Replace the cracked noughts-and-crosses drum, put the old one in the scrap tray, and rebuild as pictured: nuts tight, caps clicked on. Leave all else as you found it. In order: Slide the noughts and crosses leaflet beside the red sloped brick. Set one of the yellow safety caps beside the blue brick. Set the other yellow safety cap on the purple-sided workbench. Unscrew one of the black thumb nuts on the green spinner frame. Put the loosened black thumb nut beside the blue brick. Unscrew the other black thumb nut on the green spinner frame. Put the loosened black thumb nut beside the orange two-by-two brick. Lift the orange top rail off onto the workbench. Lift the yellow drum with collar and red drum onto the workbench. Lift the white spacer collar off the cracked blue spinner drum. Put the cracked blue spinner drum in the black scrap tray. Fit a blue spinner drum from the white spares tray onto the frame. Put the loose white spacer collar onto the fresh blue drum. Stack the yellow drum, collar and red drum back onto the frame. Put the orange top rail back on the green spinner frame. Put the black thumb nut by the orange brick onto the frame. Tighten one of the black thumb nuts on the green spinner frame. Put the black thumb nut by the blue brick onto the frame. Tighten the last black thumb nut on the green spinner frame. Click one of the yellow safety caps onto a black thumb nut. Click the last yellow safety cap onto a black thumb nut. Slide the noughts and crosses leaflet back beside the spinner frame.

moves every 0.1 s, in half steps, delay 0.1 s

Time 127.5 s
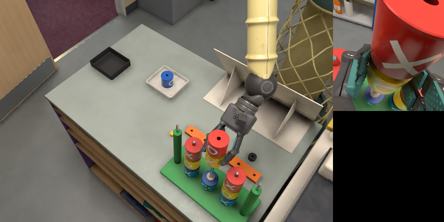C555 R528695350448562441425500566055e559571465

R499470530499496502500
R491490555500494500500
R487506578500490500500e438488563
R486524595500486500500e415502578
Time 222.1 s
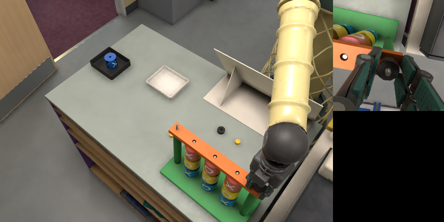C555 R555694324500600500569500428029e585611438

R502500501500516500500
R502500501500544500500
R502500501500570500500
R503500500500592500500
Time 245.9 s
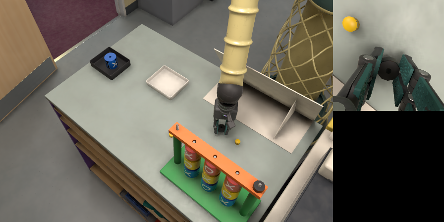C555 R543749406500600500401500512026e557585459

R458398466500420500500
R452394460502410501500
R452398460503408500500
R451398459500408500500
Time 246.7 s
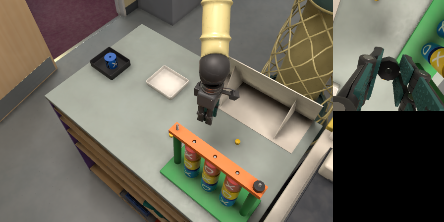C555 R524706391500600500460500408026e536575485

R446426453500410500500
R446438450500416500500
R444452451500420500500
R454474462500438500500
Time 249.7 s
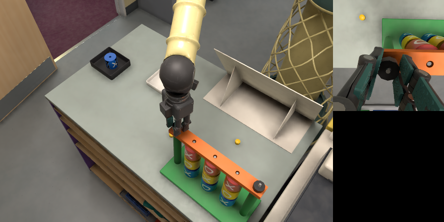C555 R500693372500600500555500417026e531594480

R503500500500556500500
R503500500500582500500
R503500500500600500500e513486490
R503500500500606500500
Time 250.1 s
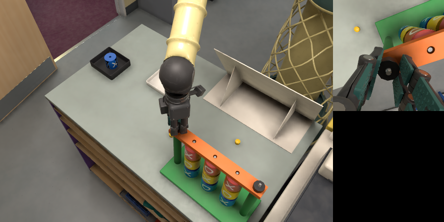C555 R500694372500600500511500401026e533593479

R503500500500608500500
R503500500500608500500
R504500498500606500500
R503500500500606500500e519484487
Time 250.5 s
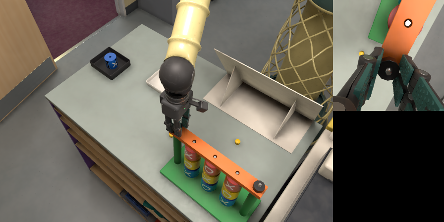C555 R500694372500600500436500423026e537589476

R503500500500606500500
R503500500500606500500
R503500500500606500500
R504500498500604500500
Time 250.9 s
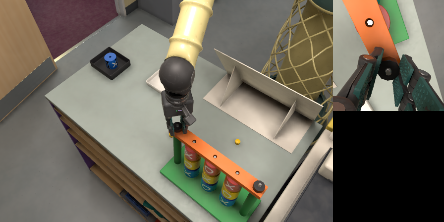C555 R500694372500600500400500492026e542585472

R503500500500606500500e525488479
R503500500500606500500
R503500500500606500500
R503500500500606500500
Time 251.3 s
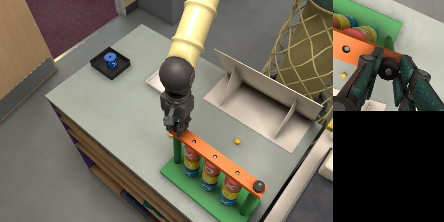C555 R500694372500600500425500566026e548582468

R504500498500606500500
R504500498500606500500e529494480
R504500498500606500500
R503500500500604500500
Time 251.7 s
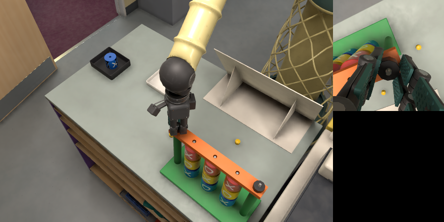C555 R500694372500600500495500600026e555580463

R503500500500604500500
R503500500500606500500
R504500498500606500500
R504500498500606500500
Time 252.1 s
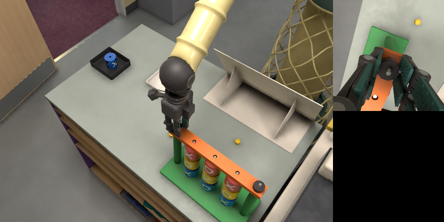C555 R500694372500600500568500574026e562579458

R504500498500604500500e531502481
R503500500500592500500
R503500500500572500511
R503500500500540500500
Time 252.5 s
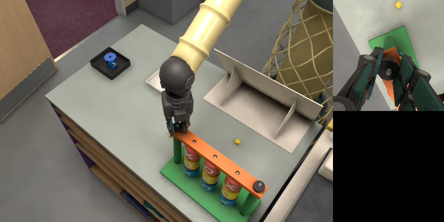C555 R500694372500600500599500511026e568580454

hold
hold
R500498500500494500500
R500498500500472500500
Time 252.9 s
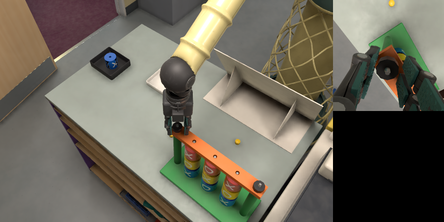C555 R500694372500600500600500500037e570580453

R501500498500444500500
R500500500500418500500
R499498502500402500500
R500498500500394500500
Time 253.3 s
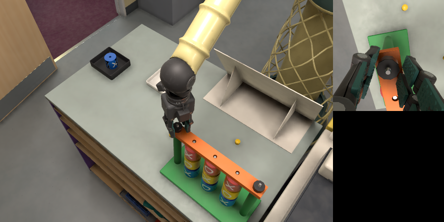C555 R500694372500600500589500546037e567580455

R502498501500394500500
R503498500500394500500e460498526
R500498500500394500500
R500500500500396500500
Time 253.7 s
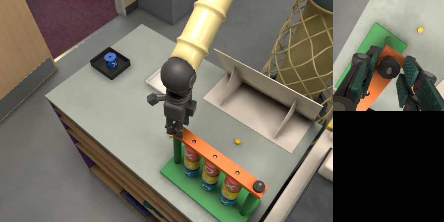C555 R500694372499600500529500596037e560579460

R500500500500396500500
R502500501501394498500
R502498501501394498500
R500498500500396500500
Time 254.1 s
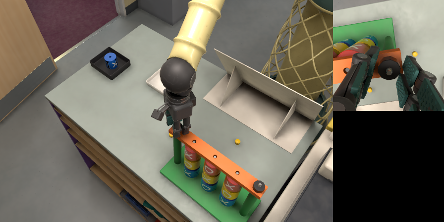C555 R500694372499600501452499588037e552580465

R500500500500396500500e465512526
R503502500500394500500
R500500500500394500500
R500498500500394500500
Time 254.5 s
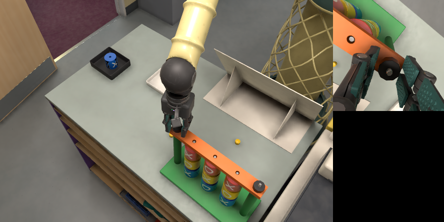C555 R500694372499600500404499527037e546583470

R502498501500394500500
R503500500501394498500
R503500500501394498500
R500500500500394500500e472522521
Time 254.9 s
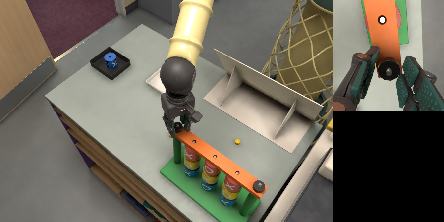C555 R501694372500600500414500449037e540586473

R500500500500396500500
R502498501498394499500
R502498501498394499500
R503500500500394500500
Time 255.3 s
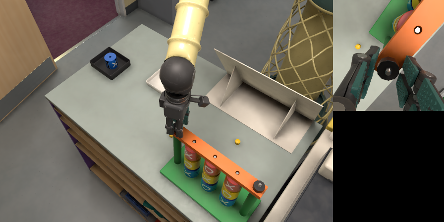C555 R500693372500600500476500403037e535590477

R501500498500398500500
R501500498500410500500e484520510
R500500500500428500500
R500500503500458500500
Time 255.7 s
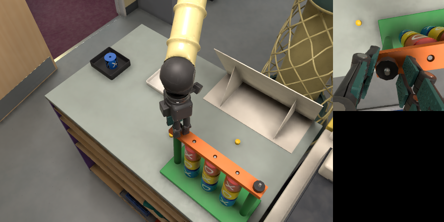C555 R501694372500600500546500411037e532594480

hold
hold
hold
R501498498500500500462
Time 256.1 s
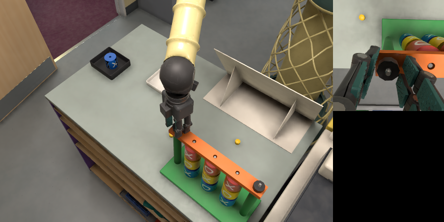C555 R500694372500600500556500417037e531595480

hold
hold
hold
R503500500500506500500
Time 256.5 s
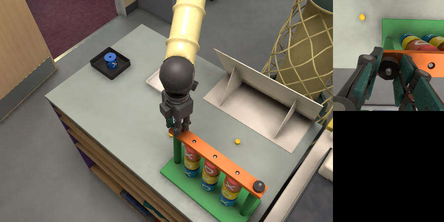C555 R500694372500600500556500417027e531595480

R503500500500530500500
R503500500500558500500
R503500500500582500500
R503500500500598500500e513486490
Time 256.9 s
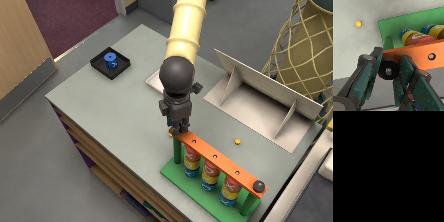C555 R500694372500600500529500404027e532594480

R503500500500604500500
R503500500500606500500
R503500500500606500500
R503500500500606500500e519482487
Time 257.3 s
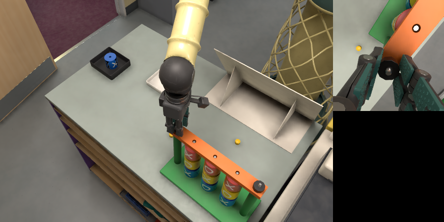C555 R500694372500600500452500412027e536590477

R503500500500606500500
R503500500500604500500
R503500500500604500500e521484487
R503500500500606500500
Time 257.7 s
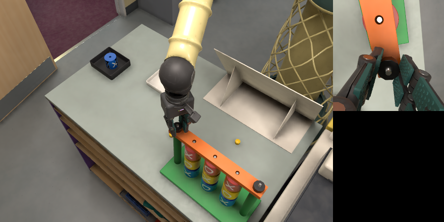C555 R500694372500600500404500472027e540586473

R503500500500606500500
R503500500500606500500
R503500500502606501500
R503500500500606500500e528490479
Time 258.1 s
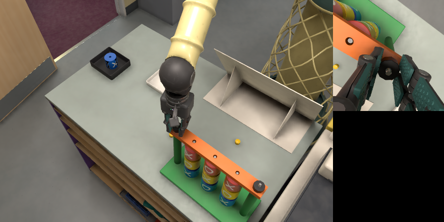C555 R500694372500600500413500550027e546583469

R503500500500604500500
R503500500500606500500
R503500500500606500500
R504500498500606500500
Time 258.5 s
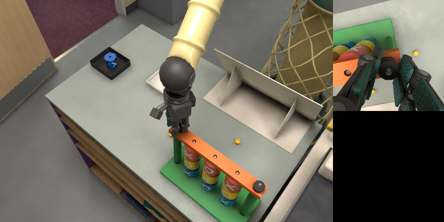C555 R500694372500600500475500597027e553580465

R504500498500606500500e529496480
R504500498500606500500
R503500500500606500500
R503500500500606500500
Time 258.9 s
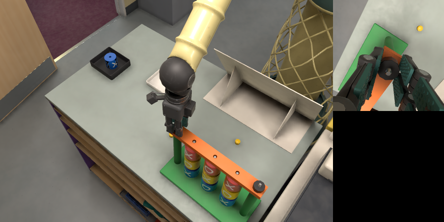C555 R500694372499600500552500585027e559579460

R504500498500606500500
R504500498500602500500
R504500498500590500500
R504500498500572500511
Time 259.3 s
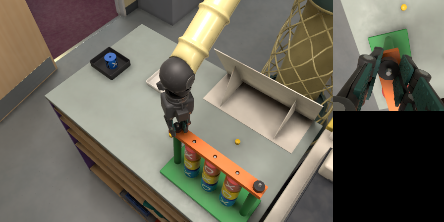C555 R500694372500600500597500525027e567580455

R503500500500542500500
hold
R500500500
R500500500500494500500
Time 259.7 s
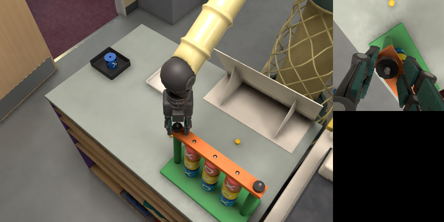C555 R500694372499600500600501499038e570581452

R500500500500470500500
R502500501500442500500
R502498501500418500500e469492521
R500498500500402500500
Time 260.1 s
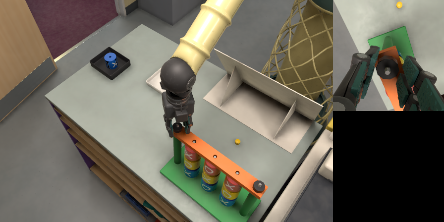C555 R500694372499600500596500529038e568580454

R498498499500396500500
R500500500500394500500
R502498501500394500500
R502498501500394500500
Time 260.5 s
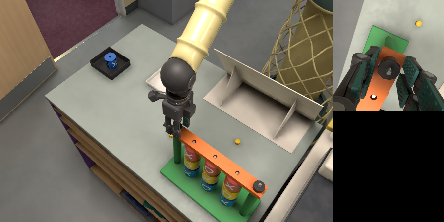C555 R500694372499600500548500588038e561579458

R500498500500394500500
R500500500501396498500e461510525
R500500500501396498500
R500500500500394500500
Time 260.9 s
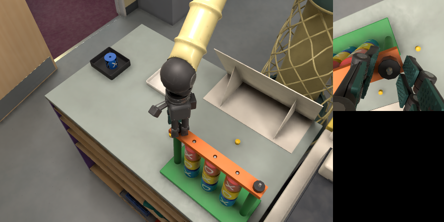C555 R500694372499600500470499595038e554580464

R503500500500394500500
R502500501500396500500
R503500500500396500500
R500500500500394500500e465518523
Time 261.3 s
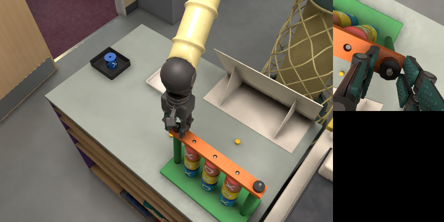C555 R500694372499600500411499546038e548582468

R500500500501394498500
R499498502501394498500
R503498500498394499500
R503500500498394499500
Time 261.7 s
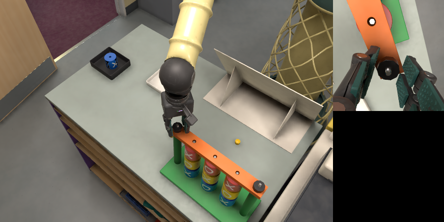C555 R500694372500600500405500468038e541586473

R502500501500396500500
R500500500500394500500e476520519
R501500498500394500500
R500500500500396500500
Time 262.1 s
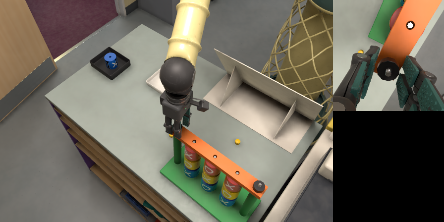C555 R500694372500600500457500410038e536590476

R503498500500394500500
R503498500500398500500
R503500500500410500500e483520514
R500500500500428500500
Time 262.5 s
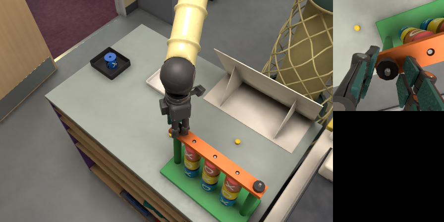C555 R501694372499600500532501405038e533593479

R499500502500460500500
R500498500500486500500
hold
hold
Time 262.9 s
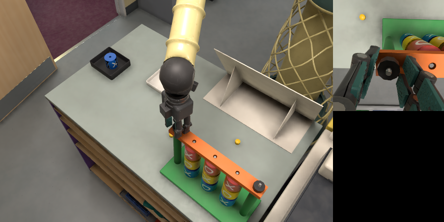C555 R500694372499600500556501417038e531596480

hold
hold
R503500500500502500462
R503498500
hold
